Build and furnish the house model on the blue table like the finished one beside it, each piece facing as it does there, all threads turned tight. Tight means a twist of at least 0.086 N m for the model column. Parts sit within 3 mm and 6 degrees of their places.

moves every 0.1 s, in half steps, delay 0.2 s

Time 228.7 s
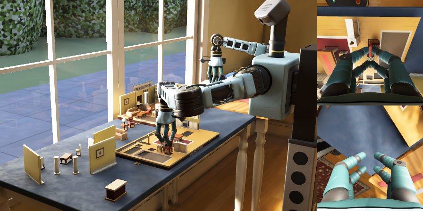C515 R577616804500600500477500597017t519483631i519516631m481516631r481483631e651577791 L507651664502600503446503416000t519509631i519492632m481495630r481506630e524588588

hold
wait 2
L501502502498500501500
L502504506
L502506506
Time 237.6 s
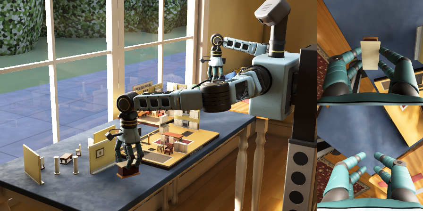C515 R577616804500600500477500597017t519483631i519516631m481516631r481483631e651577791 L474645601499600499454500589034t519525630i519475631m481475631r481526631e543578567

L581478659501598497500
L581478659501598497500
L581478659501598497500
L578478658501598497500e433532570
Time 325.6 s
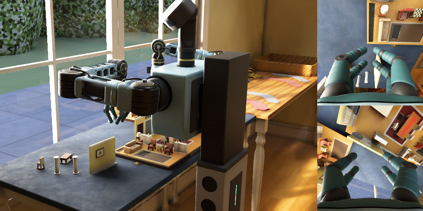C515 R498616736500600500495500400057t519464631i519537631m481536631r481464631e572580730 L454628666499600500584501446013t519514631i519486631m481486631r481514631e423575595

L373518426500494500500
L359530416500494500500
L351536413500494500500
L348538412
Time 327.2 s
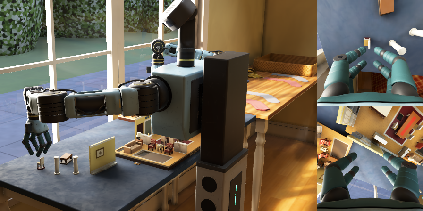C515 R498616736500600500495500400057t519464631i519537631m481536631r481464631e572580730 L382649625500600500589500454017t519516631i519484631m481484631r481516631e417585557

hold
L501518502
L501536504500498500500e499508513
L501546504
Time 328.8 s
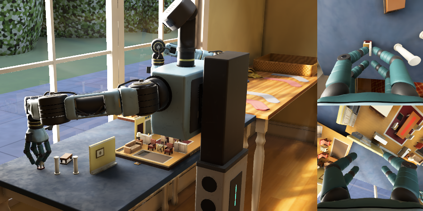C515 R498616736500600500495500400057t519464631i519537631m481536631r481464631e572579730 L382658626500600500589500455003t519510631i519491632m481492631r481508631e417588559

Lt500495497i500510495m500508496r500492496
Lt500491495i500516492m500513493r500487493
Lt500490495i500516491m500514492r500486492
Li500516492m500514493r500486493
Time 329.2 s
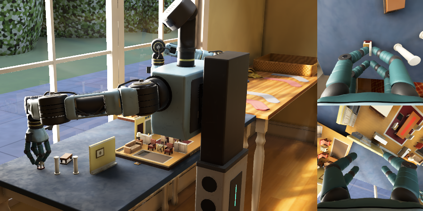C515 R498616736500600500495500400057t519464631i519537631m481536631r481464631e572579730 L382658626500600500589500455000t519509630i519492631m481494630r481506630e417588559

Lt500490496
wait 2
L502474499
L502448499
L502430499
L501432497
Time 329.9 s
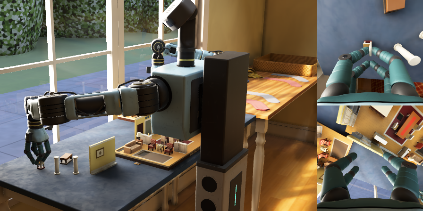C515 R498616736500600500495500400057t519464631i519537631m481536631r481464631e572579730 L382656626500600500589500455000t519509630i519493631m481494630r481506630e417587558

L501452497
L501474497
hold
hold
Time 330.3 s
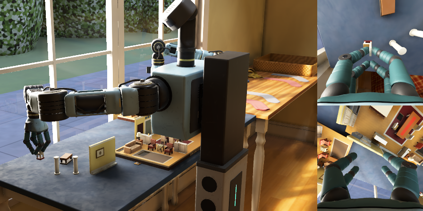C515 R498616736500600500495500400057t519464631i519537631m481536631r481464631e572579730 L382646626500600500589500455000t519509630i519493631m481494630r481506630e417583557

hold
B500499500
B497493500
B493482500
B488469501
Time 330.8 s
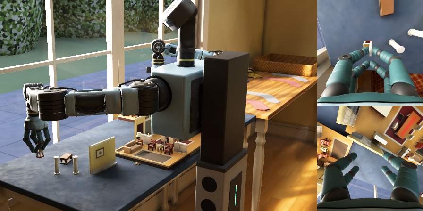C515 R498616736500600500495500400057t519464631i519537631m481536631r481464631e573579730 L382646626500600500589500455000t519509630i519493631m481494630r481506630e418583558

B483457501
B479448500
B477442500
B477441500
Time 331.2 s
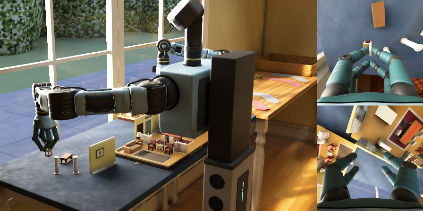C515 R510616745500600500495500400057t519464631i519537631m481536631r481464631e588579740 L395646634500600500589500455000t519509630i519493631m481494630r481506630e432583568

B478443501
B479448501
B482455501
B486466500
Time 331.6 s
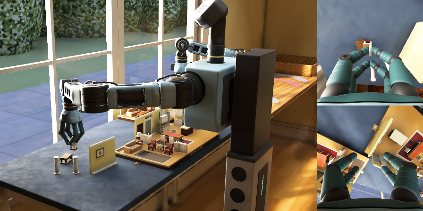C515 R532616760500600500495500400057t519464631i519537631m481536631r481464631e608579755 L416645649500600500589500455000t519509630i519493631m481494630r481506630e453583583

B492479500
B497491500
hold
hold
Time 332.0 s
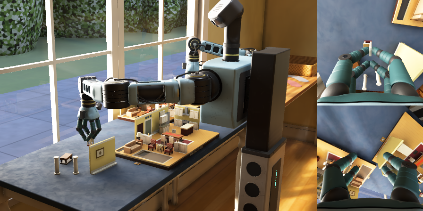C515 R543616768499600500495500400057t519464631i519537631m481536631r481464631e617579762 L428645657499600500589500455000t519509630i519493631m481494630r481506630e462583589

hold
hold
hold
hold
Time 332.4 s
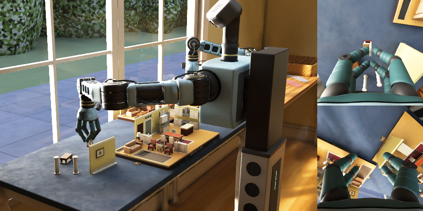C515 R542616768500600500495500400057t519464631i519537631m481536631r481464631e617579762 L427646657500600500589500455000t519509630i519493631m481494630r481506630e462583589

hold
hold
hold
hold
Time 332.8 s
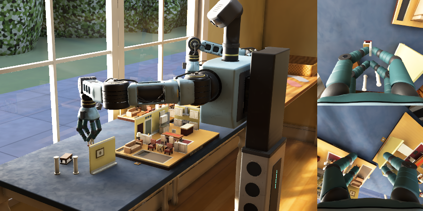C515 R542616768500600500495500400057t519464631i519537631m481536631r481464631e617579762 L427646657500600500589500455000t519509630i519493631m481494630r481506630e462583589

L506474500500498500500
L515452505500494500500
L546438518500482500500
L584440533500466500500
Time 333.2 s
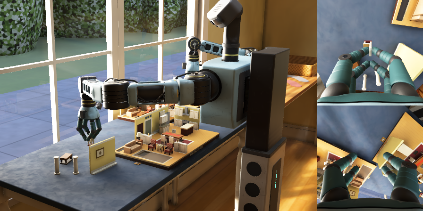C515 R542616768500600500495500400057t519464631i519537631m481536631r481464631e617579762 L428643657500600500590500456000t519509630i519493631m481494630r481506630e462582588

L623456550500450500500
L649472559500440500500
L664488566498434501500
L669496566498432501500
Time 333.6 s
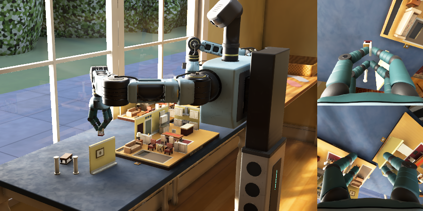C515 R542616768500600500495500400057t519464631i519537631m481536631r481464631e617579762 L445634664499600500598501478000t519509630i519493631m481494630r481506630e462580590

L669498568500432500500e499496578
L671498567502430499500e503494587
L671498567502430499500e509496604
L671500567502430499500e517496614
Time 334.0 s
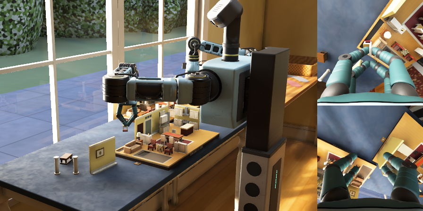C515 R542616768500600500495500400057t519464631i519537631m481536631r481464631e617579762 L472634676498600499599502517000t519509630i519493631m481494630r481506630e462579601

L671500567500432500500
L671500567500432500500
L669500566502432499500
L663504564502434499500
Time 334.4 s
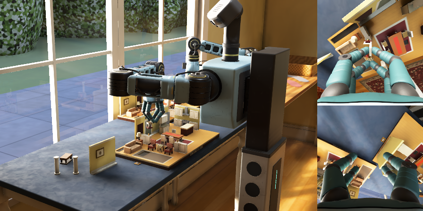C515 R542616768500600500495500400057t519464631i519537631m481536631r481464631e617580762 L500634687498600498585503553000t519509630i519493631m481494630r481506630e465578621

L645512556502440499500
L622522546502450499500
L581532530502466499500
L547536516
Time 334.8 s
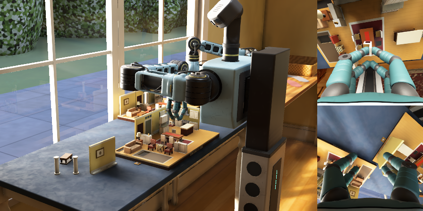C515 R543616768500600500495500400057t519464631i519537631m481536631r481464631e617580762 L524635697498600497561503579000t519509630i519493631m481494630r481506630e476578640

L519528505502492499500
L506516500
L504506499
hold
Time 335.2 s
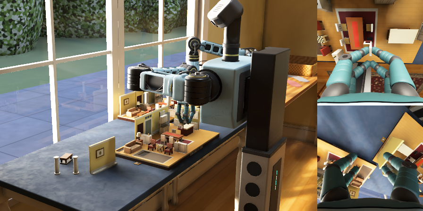C515 R542616768500600500495500400057t519464631i519537631m481536631r481464631e617580762 L530640700499600498554503584000t519509630i519493631m481494630r481506630e480581644

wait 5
L499498496
hold
hold
hold
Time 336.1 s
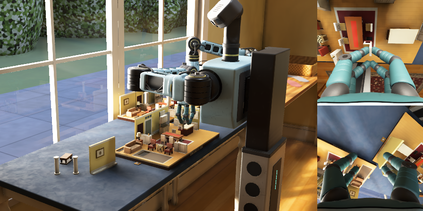C515 R543616768500600500495500400057t519464631i519537631m481536631r481464631e617580762 L530641700499600498554502584000t519509630i519493631m481494630r481506630e479581644

L501518497
L501536497
L501548497
L501548497
L501540497
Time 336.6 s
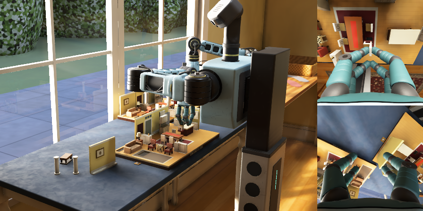C515 R543616768500600500495500400057t519464631i519537631m481536631r481464631e617580762 L530644700499600498554503584000t519509630i519493631m481494630r481506630e480583644

L501530497
L501520497
hold
L499504498
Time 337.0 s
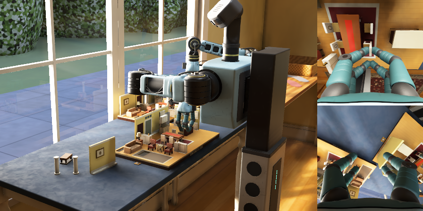C515 R542616768500600500495500400057t519464631i519537631m481536631r481464631e617580762 L530651700499600498554503584000t519509630i519493631m481494630r481506630e480586644

hold
hold
L501500497
hold
hold
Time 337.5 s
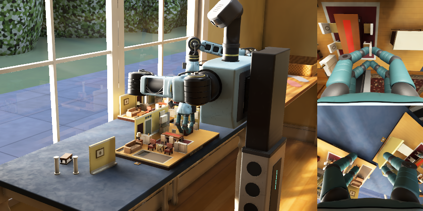C515 R543616768500600500495500400057t519464631i519537631m481536631r481464631e617580762 L530652700499600498554502584000t519509630i519493631m481494630r481506630e480586644

L501500497
L501502497500502500500
L502506499
L502508499
L501508497
L501508497
hold
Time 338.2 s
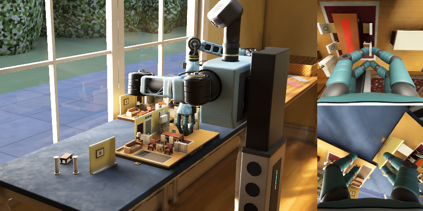C515 R543616768500600500495500400057t519464631i519537631m481536631r481464631e617580762 L530653700499600498555503583000t519509630i519493631m481494630r481506630e480586645

hold
hold
hold
L500502496
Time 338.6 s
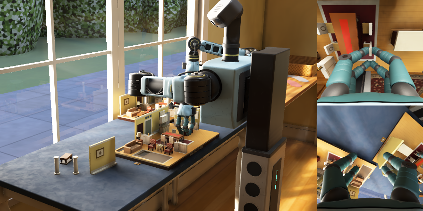C515 R543616768500600500495500400057t519464631i519537631m481536631r481464631e617580762 L530654700499600498555503583000t519509630i519493631m481494630r481506630e481587645

L500504496t500492497i500511495m500510495r500490495
Lt500497499i500504498m500504498r500496498
L499502498t500501500i500499500m500499500r500501500
Lt500503500i500497500m500497500r500503500
Lt500505500i500496500m500496500r500504500
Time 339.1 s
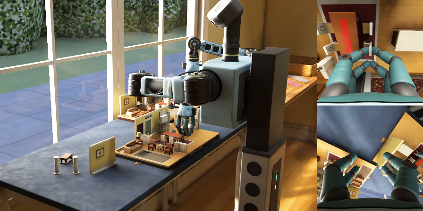C515 R543616768500600500495500400057t519464631i519537631m481536631r481464631e617580762 L530654700499600498555503583002t519509631i519491631m481494630r481506630e480587645

L501500497
Lt500502500i500496500m500496500r500504500
Lm500496500r500504500
L501496497m500496501r500504501
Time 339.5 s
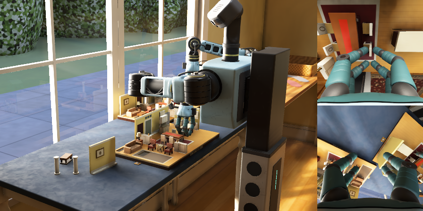C515 R542616768500600500495500400057t519464631i519537631m481536631r481464631e617580762 L530655700499600498555503583010t519514631i519488631m481490630r481510630e480587645

L501480497
L498462494500498500500
L483448483500490500500t500501500
L460446464500480500500
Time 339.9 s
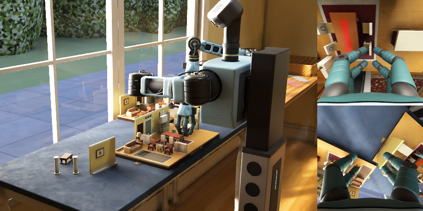C515 R543616768500600500495500400057t519464631i519537631m481536631r481464631e617580762 L530652700499600498555503584012t519514631i519486631m481486631r481514631e480586645

L426450439503466501500
L398456416503452501500t500503500i500497500m500497500r500503500
L377464398500442500500
L369470389500438500500
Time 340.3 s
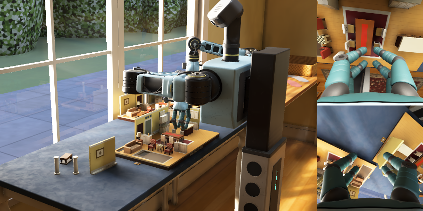C515 R543616768500600500495500400057t519464631i519537631m481536631r481464631e617580762 L520644692499600499541501591013t519515631i519486631m481486631r481514631e472582634

L366474386500436500500
L366474386500436500500
L366474386498434501500
L364474386498434501500
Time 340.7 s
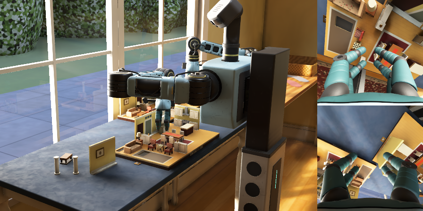C515 R542616768500600500495500400057t519464631i519537631m481536631r481464631e617580762 L498639674500600500506500600018t519517631i519483631m481483631r481517631e462579607

L364474386498434501500
L366474386498434501500e529490357
L366474386498434501500e538490369
L364474386498436501500
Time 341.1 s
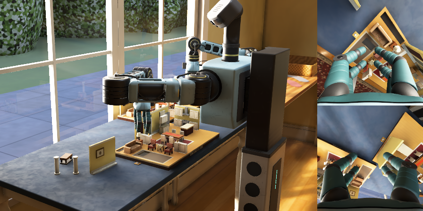C515 R542616768500600500495500400057t519464631i519537631m481536631r481464631e617580762 L476635656500600500469500595018t519517631i519483631m481483631r481517631e464578580

L367476387500436500500
L370478390501438502500
L383486402499444503500
L402494416498452501500
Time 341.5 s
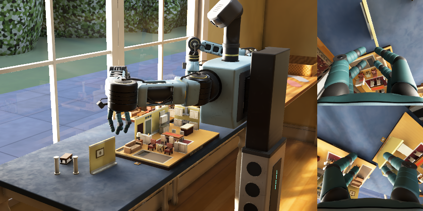C515 R542616768500600500495500400057t519464631i519537631m481536631r481464631e617580762 L454631638501600501437500578018t519517631i519483631m481483631r481517631e471578563

L431508439498466501500
L457518461498478501500
L479518480
L492512490
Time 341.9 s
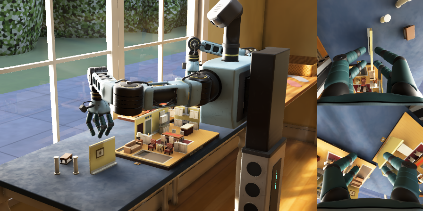C515 R542616768500600500495500400057t519464631i519537631m481536631r481464631e617580762 L441631627501600501421500562018t519517631i519483631m481483631r481517631e474579558

hold
hold
hold
hold
